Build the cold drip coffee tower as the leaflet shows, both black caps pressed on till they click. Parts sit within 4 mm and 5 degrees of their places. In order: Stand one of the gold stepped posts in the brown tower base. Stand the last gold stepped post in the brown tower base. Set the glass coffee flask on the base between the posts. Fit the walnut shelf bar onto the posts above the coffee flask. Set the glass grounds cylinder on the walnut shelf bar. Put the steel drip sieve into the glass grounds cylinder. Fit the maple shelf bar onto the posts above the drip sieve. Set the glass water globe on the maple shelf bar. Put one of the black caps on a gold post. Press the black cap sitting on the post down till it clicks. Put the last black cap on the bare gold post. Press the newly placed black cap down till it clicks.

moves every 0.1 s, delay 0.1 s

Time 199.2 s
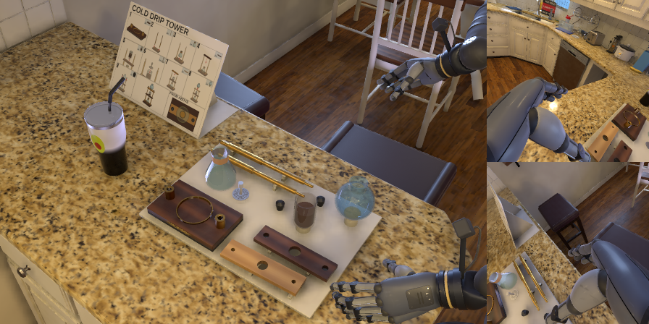C543 R593699532424561479499532595096t515488623i521606624m504606625r487607622l472604602e672673583 L555701394456559568586505551096t515512623i521394624m504394625r487393622l472396602e625743341

hold
R500498500 L500498500
R500493500e500493500 L500493500e500493500
R500486500e500486500 L500486500e501486500
R500480500e500480500 L500480500e500481500
R501476500e500478500 L501476500e498477499
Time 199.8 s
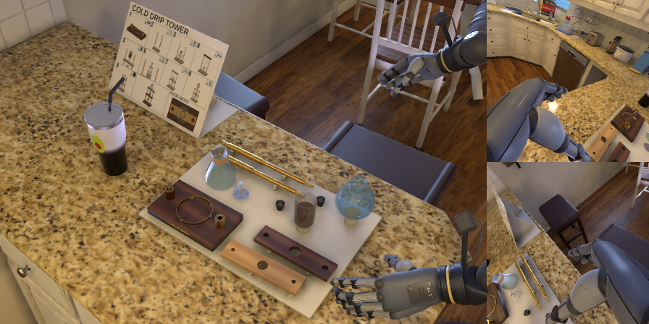C543 R593695532424561479499532595096t515488623i521606624m504606625r487607622l472604602e672669583 L555696395456559568586505551096t515512623i521394624m504394625r487393622l472396602e624740341

R501474500e500477500 L501475500e497475498
R500477500e500479500 L500477500e499477499
R500479500e500479500 L500478500e499478500
R500480500e500479500 L500479500e500479500
R500480500e500479500 L500480500e500480500
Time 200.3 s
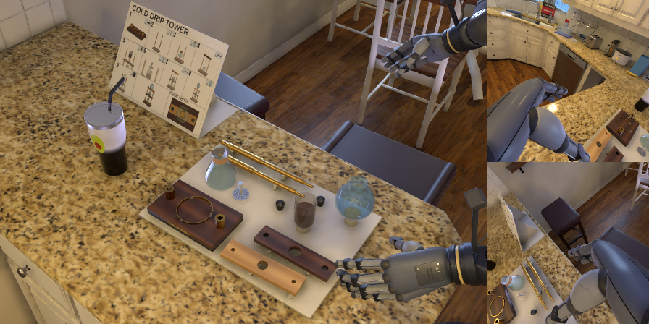C543 R593682532424561479499532595096t515488623i521606624m504606625r487607622l472604602e672657582 L555683395456559568586505551096t515512623i521394624m504394625r487393622l472396602e623727340

R500480500e500480500 L500480500e500481500
R500481500e500481500 L500481500e501481501
R500480500e500480500 L500479500e500480500
R500480500e500480500 L500480500e500480500
R500480500e500480500 L500481500e501481500
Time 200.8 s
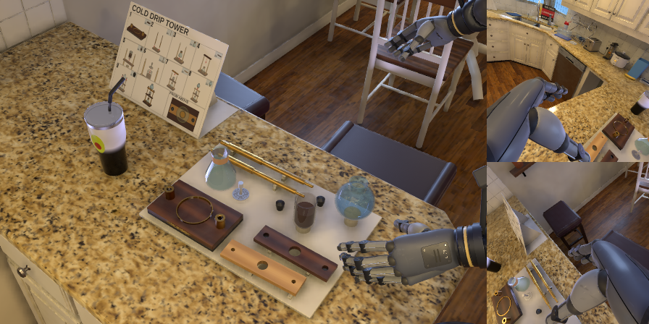C543 R593671532424561479499532595096t515488623i521606624m504606625r487607622l472604602e672646582 L555672394456559568586505551096t515512623i521394624m504394625r487393622l472396602e623716340

R501482500e500481500 L500483500e502483501
R501487500e500483501 L500486500e505487503
R500494500 L501493500
hold
hold
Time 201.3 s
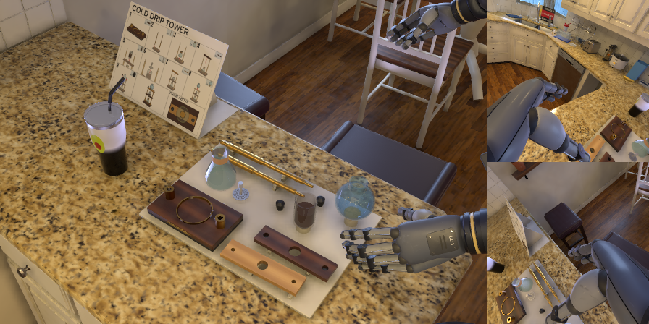C543 R593664532424561479499532595096t515488623i521606624m504606625r487607622l472604602e672637583 L555666394456559568586505551096t515512623i521394624m504394625r487393622l472396602e625708341

L499499500
hold
hold
B500500505
B500500514
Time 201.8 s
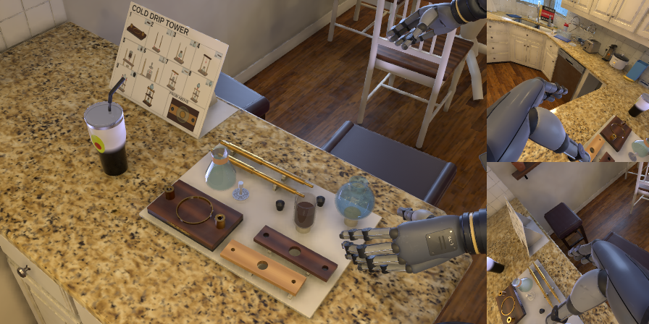C543 R593664532424561479499532595096t515488623i521606624m504606625r487607622l472604602e672637583 L555666394456559568586505551096t515512623i521394624m504394625r487393622l472396602e625708341

B500500519
B500500513
B506500509
B518500513
B532501524
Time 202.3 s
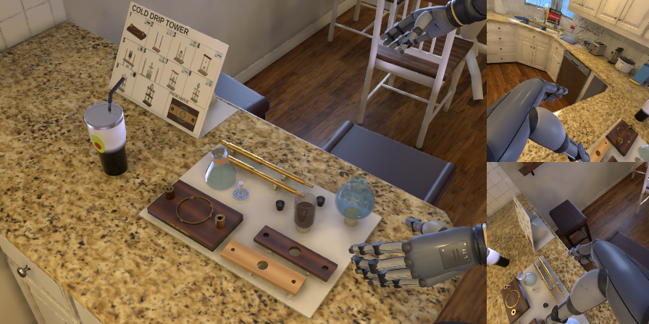C543 R588663526425561475494532595096t515488623i521606624m504606625r487607622l472604602e665637582 L557665387452559566583506555096t515512623i521394624m504394625r487393622l472396602e629708338

L493502502 B544501534
R490503499 B553502541
L494503498 B558502545
L499501497 B559503546
B556502543
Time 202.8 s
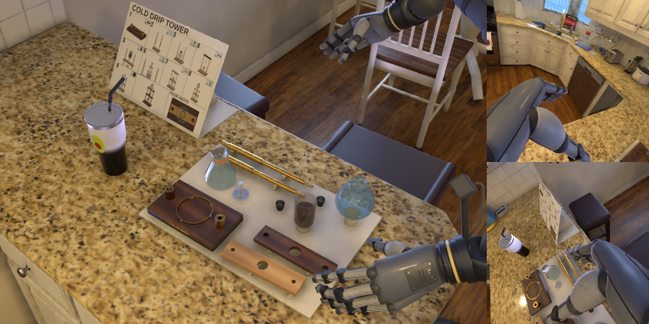C543 R549664517429561464481532593096t515488623i521606624m504606625r487607622l472604602e623637582 L539666375444559558574505567096t515512623i521394624m504394625r487393622l472396602e620708337

B548502537
B537501529
B525501519
R506498502 L504498501
hold
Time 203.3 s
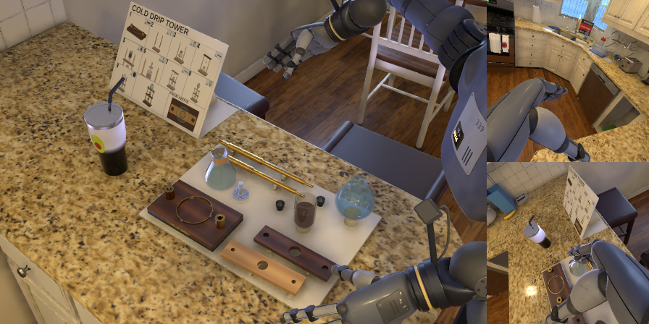C543 R521664505434561457470532590096t515488623i521606624m504606625r487607622l472604602e583637578 L527666363438559551566505575096t515512623i521394624m504394625r487393622l472396602e611708333

hold
R504498501
hold
hold
hold
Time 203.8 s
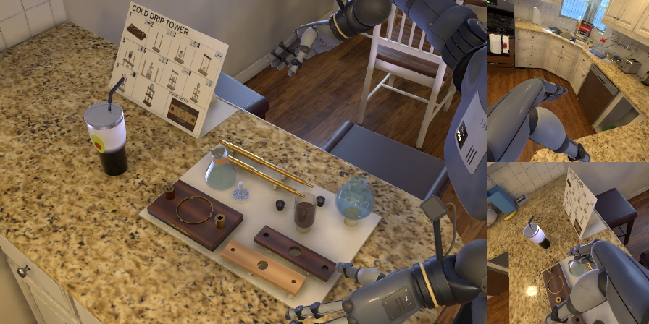C543 R523664506433561457471532590096t515488623i521606624m504606625r487607622l472604602e584637578 L529665363438559551566505574096t515512623i521394624m504394625r487393622l472396602e611708333

hold
hold
hold
hold
Rr500499500
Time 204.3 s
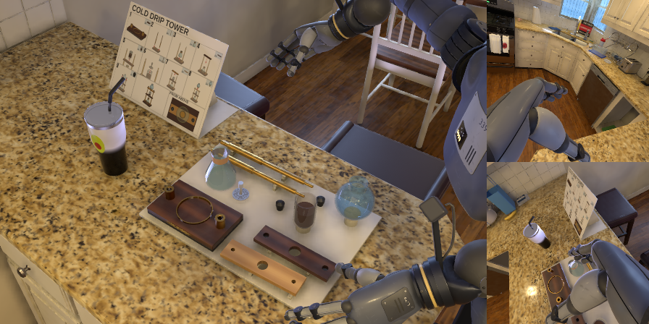C543 R524664506433561457470532590096t515488623i521606624m504606625r487607622l472604602e584637578 L529665363438559551566505574096t515512623i521394624m504394625r487393622l472396602e611708333

Ri501500500m501500500r500480501l501492504
Ri502500500m502500500r501448487l503463506
Ri502500500r502438457l507439486
Rr502461448l506449460
Rr502488463l504476457
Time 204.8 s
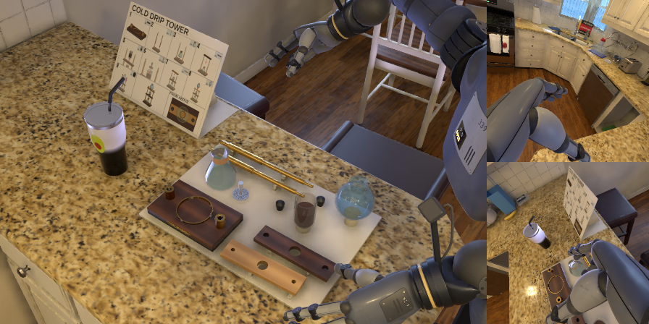C543 R523664505434561457471532590096t515488623i523605624m506606625r489543592l477550598e584637578 L529666363438559551566505574096t515512623i521394624m504394625r487393622l472396602e611708333

Rr501499488l500497473
Rr500500498l500500490
Rr500500498l500500496
R501501499499500500500r500501497
R502503498498500498500r500500498
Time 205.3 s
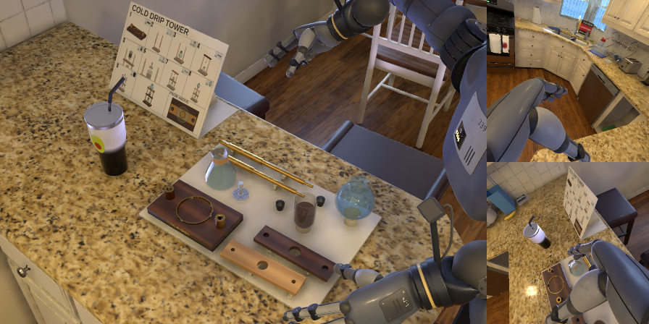C543 R523664505434561457471532590096t515488623i523606624m506606625r490540568l479539561e584637578 L528666363438559551566505574096t515512623i521394624m504394625r487393622l472396602e611708333

R503507495495499496500r500500499
R504511492492499495500
R506514489490499493500
R508515486488499490500e497511501
R511517483485499488500e497516502
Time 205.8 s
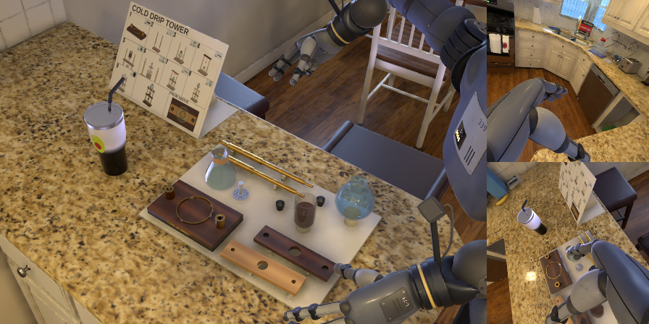C543 R526669501440560447473547584096t515488623i523606624m506606625r490540567l478539560e583640579 L528666363438559551567505574096t515512623i521394624m504394625r487393622l472396602e611708333

R514519481482500486500
R516519479480501484500
R519517477478502482500e501518504
R522515475476503480500e501521503
R523512474474504478500e503521503
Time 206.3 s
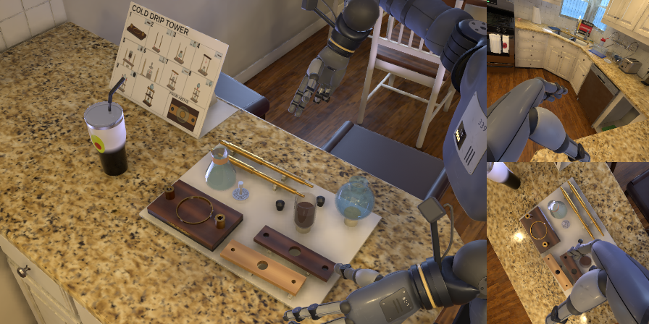C543 R535679488455552427494579560096t515488623i523606624m506606625r490540567l478539560e583648580 L528666363438559551567505574096t515512623i521394624m504394625r487393622l472396602e611708333

R524507474472506475500e505522504
R525501474471508473500e507524505
R524495475470509471500e508524504
R522489477470509469500e509524504
R518481479469509468500e511525505
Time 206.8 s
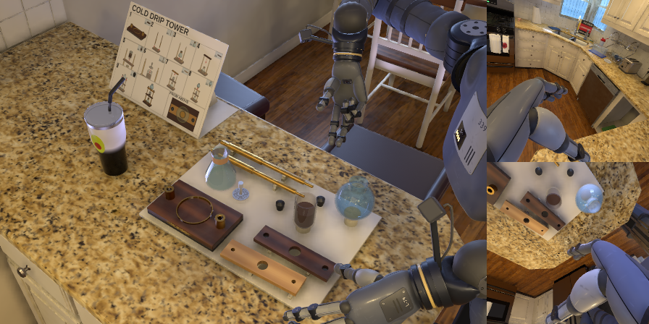C543 R548679473462527411543590509096t515488623i523606624m506606625r490540567l478539560e585660582 L528666363438559551567505574096t515512623i521394624m504394625r487393622l472396602e611708333

R513473481468508469500e511523503
R507465485466508471500e513523503
R499459492465508473500e513525502
R489455499464509477500e513525501
R479454508464511481500
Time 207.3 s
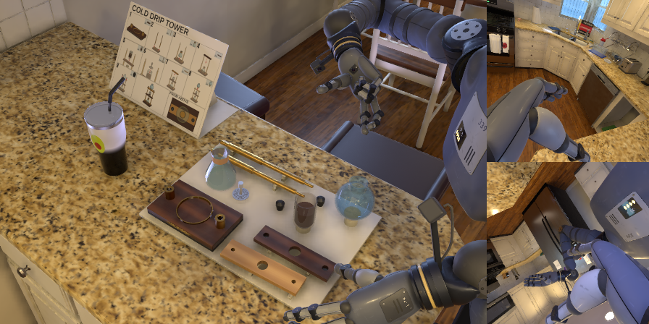C543 R551660465453493412579542455096t515488623i523606624m506606625r490540567l478539560e591673583 L528666363438559551567505574096t515512623i521394624m504394625r487393622l472396602e611708333

R470456518465515483500
R462463528467518484500e517523500
R456473537470521483500e518523499
R452486545474523481500e519524498
R452500551478524480500e521522498
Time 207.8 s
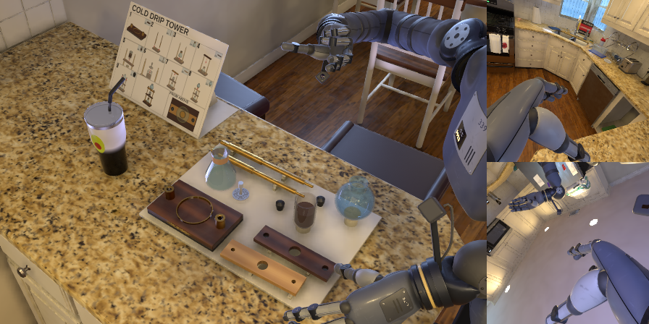C543 R528639484419470450557474422096t515488623i523606624m506606625r490540567l478539560e601687583 L528666363438559552567505574096t515512623i521394624m504394625r487393622l472396602e611708333

R454514554482525478500e522520498
R459526554486524476500
R466536553490521475500
R475543551492519474500e524513498
R483548547494517474500e524513497
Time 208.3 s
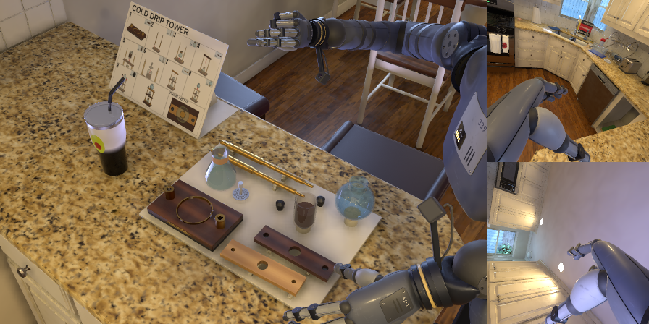C543 R508653512401500489509442419096t515488623i523606624m506606625r490540567l478539560e611693583 L528666363438559552567505574096t515512623i521394624m504394625r487393622l472396602e611708333

R491551541497513474500e523510497
R499551536498510474500e523507498
R506550531499508475500e522506498
R511547526499506477500e520505498
R514542521499503479500e519503499
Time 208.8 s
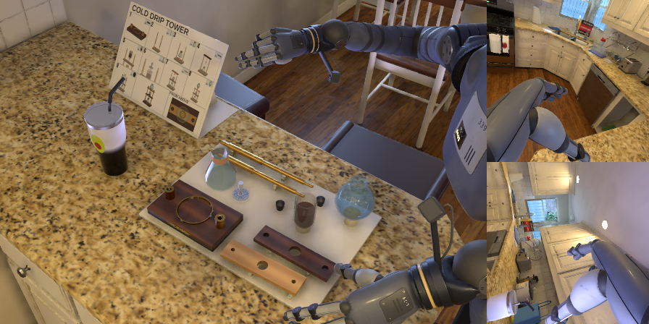C543 R508682533411546507465444425096t515488623i523606624m506606625r490540567l478539560e624697582 L528666363438559551567505574096t515512623i521394624m504394625r487393622l472396602e611708334

R517536517500501481500e517501499
R518531513500500483500e515499500
R518527510499499485500e513498500
R517522508499499487500e512498500
R516517506499499489500e510498500
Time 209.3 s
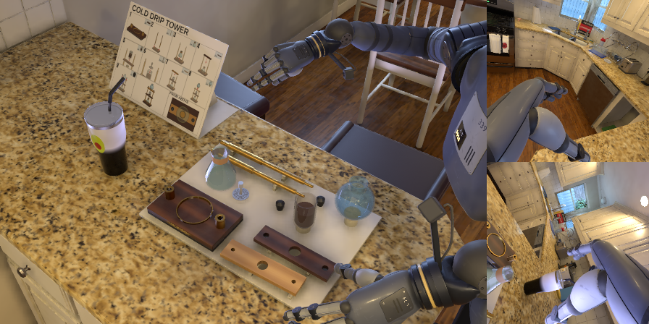C543 R518701540431572506448456427096t515488623i523606624m506606625r490540567l478539560e634697582 L528666363438559551567505574096t515512623i521394624m504394625r487393622l472396602e611708333

R513514504499498491500e508498500
R510510502500498494500
R507506502500499496500
R504503501
R501501500500500499500
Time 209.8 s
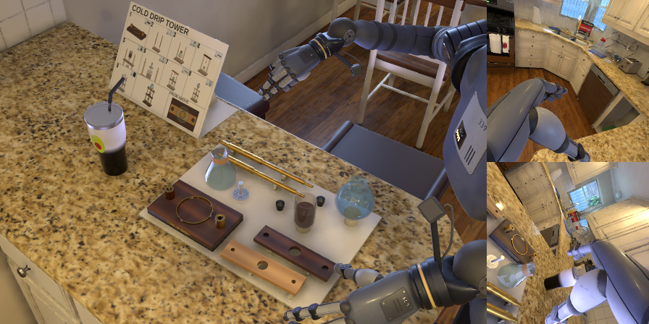C543 R524708542440580504445462426096t515488623i523606624m506606625r490540567l478539560e638696581 L528666363438559551567505574096t515512623i521394624m504394625r487393622l472396602e611708334

R500500500
hold
hold
R498507500t500505501i500492501m500495500
R496515500t500512501i500485501m500488500
R495522500t500512501i500486500m500488500
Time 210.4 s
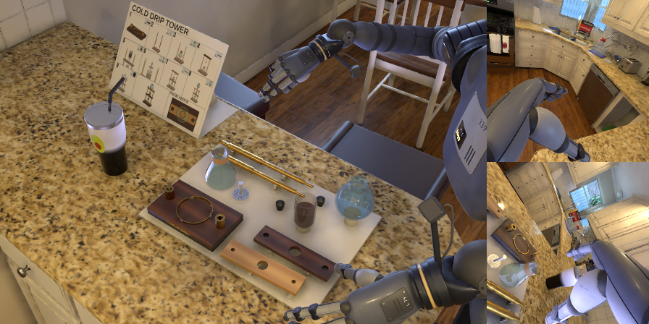C543 R524710542440580504445463426095t515491624i523600625m506603625r490540567l478539560e638696581 L528666363438559551566505574096t515512623i521394624m504394625r487393622l472396602e611708334

R494525500t500513500i501489500m500488500
R493529501t500512500i501488500m500488500
R492532501t500512500i500487500m500488500
R491535500t500512500i500488500m500488500
R490537500t500511500i500489500m500488500
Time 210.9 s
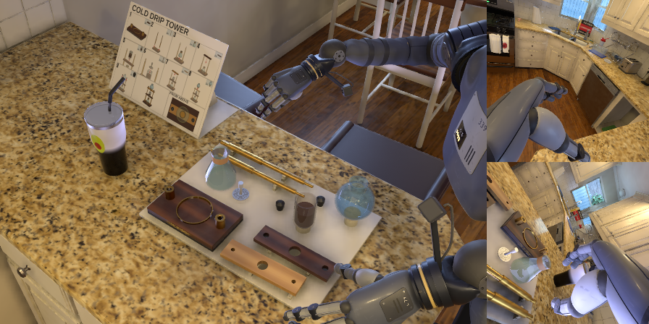C543 R520725542440580504445463426054t515511624i524578625m506582625r490540567l478539560e637701579 L528666363438559551566505575096t515512623i521394624m504394625r487393622l472396602e611708333

R491537500t500510500i500495500m500488500
R492537501t500508500i500496500m500495500
R493536501t500503500m500496500
R494533501t500499500i500499500m500499500
R496529500t500506499i499496499m500495499r500500498l500501498
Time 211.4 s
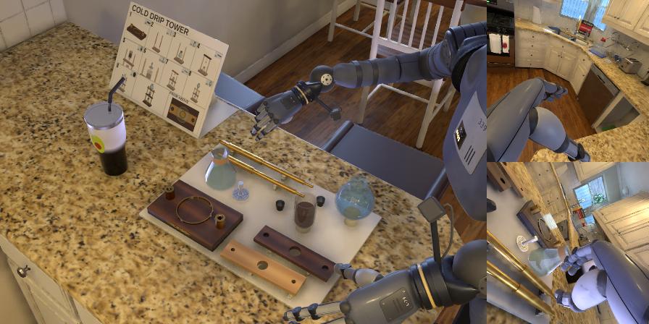C543 R515746543440580504445463426031t515523624i524569625m506570625r490540567l478539560e634708574 L528666363438559551566505575096t515512623i521394624m504394625r487393622l472396602e611708333

R497526500t500502500i499500500m501499500r500500499l500500499
R498521500t500506499i500498500m500497499
R499516500t500498500i501502500m500502500r500500501
R500509500t500498500
hold
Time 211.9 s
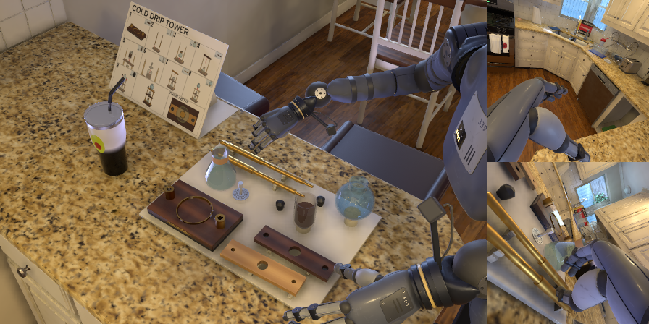C543 R514757542440580504445463426027t515526624i524568625m506568625r490540566l478539559e632715569 L528666363438559551566505575096t515512623i521394624m504394625r487393622l472396602e611708333

hold
hold
R500506499
R500512499500500499500
R500516499
R500517499
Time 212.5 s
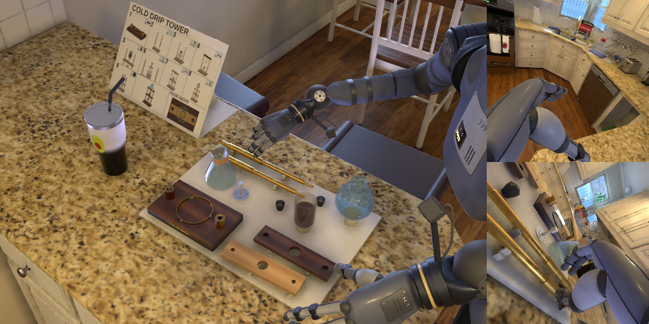C543 R514760542441581504445463426029t515525624i524569625m506569625r490540566l478539559e632716567 L528666363438559551566505574096t515512623i521394624m504394625r487393622l472396602e611708334

R500516499
R500512500
R500506500
hold
hold
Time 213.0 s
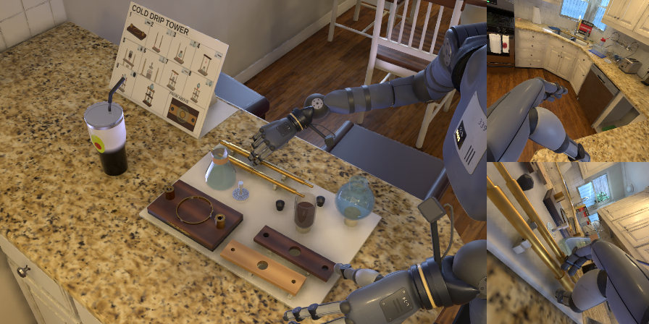C543 R514767542441581504444463426029t515525624i524569625m506569625r490540566l478539559e631720563 L528666363438559551566505574096t515512623i521394624m504394625r487393622l472396602e611708334

Rt500504500i500496500m500496500
hold
Rt500504500i500496500m500496500
Rt500503500i500496500m500496500
Rt500503500i500496500m500496500
Rt500503500i500496500m500496500
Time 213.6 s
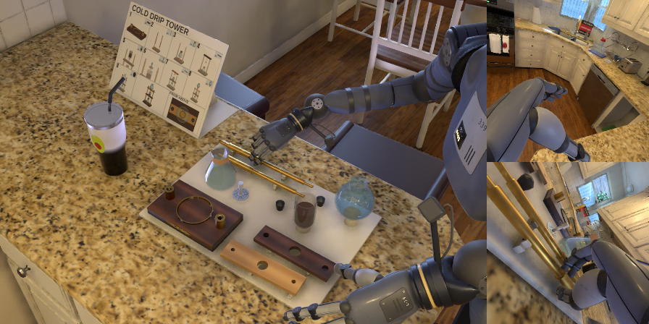C543 R514767542441581504444463426019t515530624i524563625m506563625r490540566l478539559e631720563 L528666363438559551566505574096t515512623i521394624m504394625r487393622l472396602e611708334

Rt500503500i499501500m500501500
Rt500502500i499499500m500499500
Rt501509498i499495499m500495498r500500498l501501499
Rt501515494i499491497m500491496r500500497l501501497
Rt501518494i499490497m500490496r500500497
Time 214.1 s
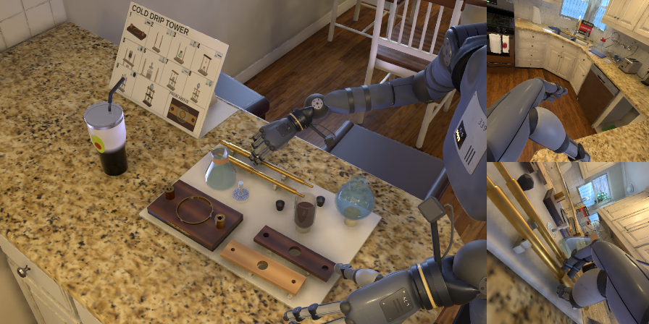C543 R514767542441581504444463426015t515532624i524562625m506562625r490540566l479539559e631720563 L528666363438559551566505574096t515512623i521394624m504394625r487393622l472396602e611708334

Rt501518494i498490497m499490496r500500497l501500498
Rr500500497l500500498
Rr500500497l500500498
Rt502518494r500500497l500500498
R500494501r500500497l500501498
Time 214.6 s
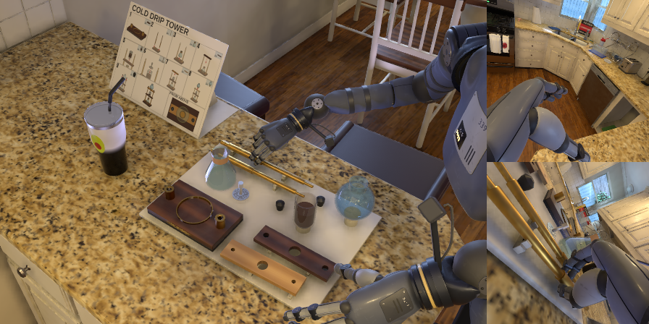C543 R514767542441581504444463425013t515533624i523561625m506561625r490540560l479540554e631720563 L528666363438559551566505574096t515512623i521394624m504394625r487393622l472396602e611708334

R500484501
R500474500499500500500r500501498l500501498
R501468500498500498500
R500466500496500496500
R499466500494500493500t501518494r499501499l500501499
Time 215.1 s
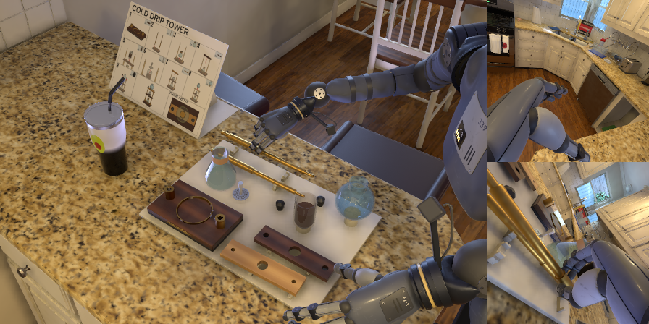C543 R514756542443582502444463426013t516533624i523561625m506561625r491541557l478541552e631715569 L528666363438559551567505574096t515512623i521394624m504394625r487393622l472396602e611708334

R498465498492501490500
R496461496491501488500
R495459494489501487500m500492497r500502499
R494458490488502486500
R492461486488502486500
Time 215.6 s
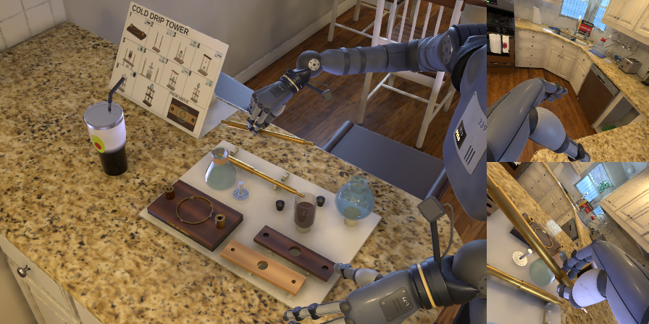C543 R513736540461591488435463434013t515533624i523561625m506561625r490542556l478542551e624704578 L528666363438559551566505575096t515512623i521394624m504394625r487393622l472396602e611708334

R490463482488501486500
R489467478488501485500
R487471475488502485500
R486475471487502486500t500518494i499491497
R485478467487501486500
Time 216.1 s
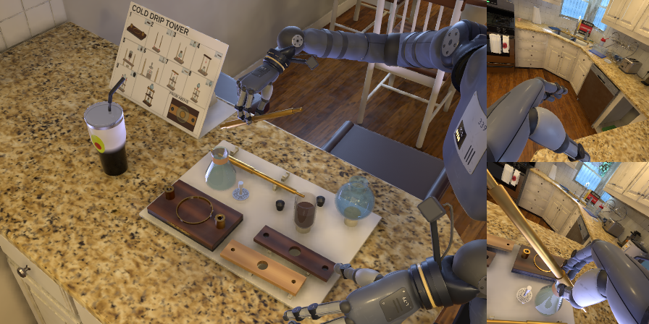C543 R507717526488593465422469445013t515533624i523561625m506561625r490543556l478542551e604700577 L528666363438559551566505575096t515512623i521394624m504394625r487393622l472396602e611708334

R483481463488501486500
R481484459488502486500
R481488457488502486500
R481491457488502485500
R481494459488502485500
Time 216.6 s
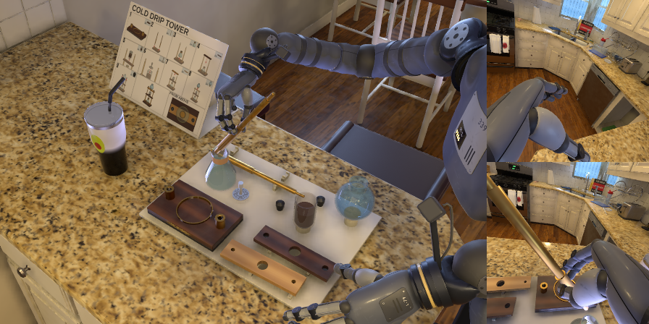C543 R498709505509584446415479453013t514533624i523561625m506561625r490543556l478542551e587702567 L528666363438559551566505575096t515512623i521394624m504394625r487393622l472396602e611708333

R482497460488501486500
R484502463488501486500
R486507468488502486500
R489512475489502487500
R492517482491502489500
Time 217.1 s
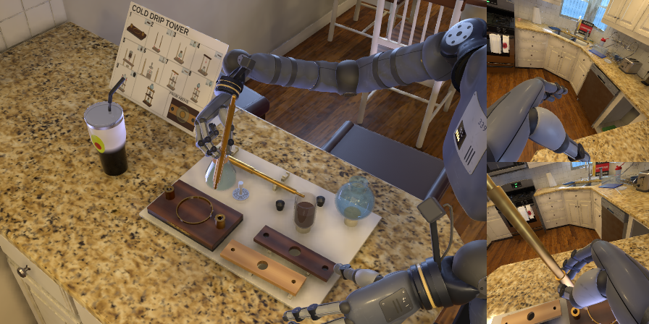C543 R490710484528564429409493458013t514533624i523561625m506561625r490543556l478542551e572704551 L528666363438559551566505575096t515512623i521394624m504394625r487393622l472396602e611708333

R495519490492502492500
R498521496494501494500
R500521499497500496500
R500521500499500498500
R500516500
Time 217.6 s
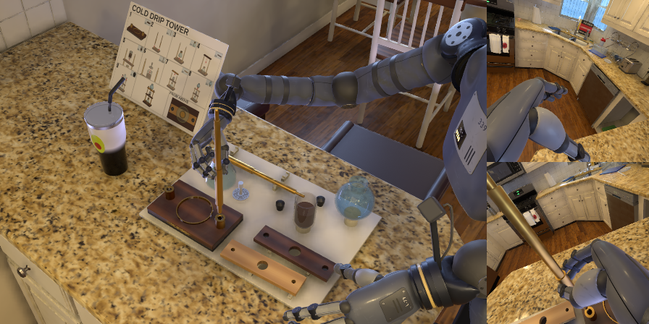C543 R488720480535552422409501460013t514533624i523561625m506561625r490543556l478542551e570708543 L528666363438559551566505575096t515512623i521394624m504394625r487393622l472396602e611708334

R500508501500501500500
hold
hold
hold
hold
hold
